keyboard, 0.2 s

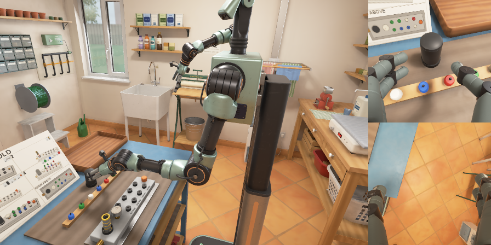R -46 302 1338, -35 90 26, -6 -29 95, 126, tips 0 -75 146, 12 74 147, -12 74 147. L -398 632 840, -69 59 41, 54 4 84, 64, tips 0 41 145, 12 -40 147, -12 -40 146. Base. Camera 745, 1 39 92, 100 -3 0

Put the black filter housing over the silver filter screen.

L> a6 f1 w8 i2 q1
